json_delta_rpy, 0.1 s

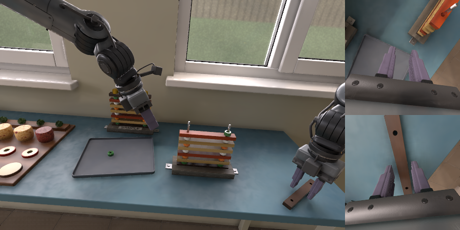R 199 -285 28, 0 0 -100, -82 -57 0, 36. L 296 177 158, 19 -40 -90, -91 -42 0, 30. Base. Camera -188 110 429, 89 0 -45, 4 -100 6

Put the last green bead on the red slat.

{"left": {"position": {"x": 1.2, "y": 19.1, "z": -13.4}}}
